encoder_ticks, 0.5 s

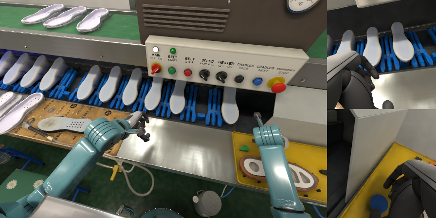R joints 19 12 -8 97 -26 -90 100, 516 -365 23, 37 1 -93, 2 -100 0, 29, tips 16 17 107, 16 77 108, 6 44 74. L joints 5 23 -22 134 8 -77 63, 426 134 110, 15 -48 -87, -95 -31 0, 31, tips 16 -15 107, 16 -78 108, 7 -43 74. Torso joints 289. Base. Head 12 50. Camera 150 16 587, 63 13 -77, 21 -98 0
2265,2190,1956,3148,1757,1022,3186,29,16,17,107,16,77,108,6,44,74,2110,2313,1802,3577,2143,1173,2761,31,16,-15,107,16,-78,108,7,-43,74,289,0,0,2048,2186,2616

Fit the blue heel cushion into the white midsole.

2257,2185,1956,3112,1753,1061,3206,28,16,17,107,17,77,108,6,43,74,2110,2313,1802,3577,2143,1173,2761,31,16,-15,107,16,-78,108,7,-44,73,289,0,0,2048,2185,2616
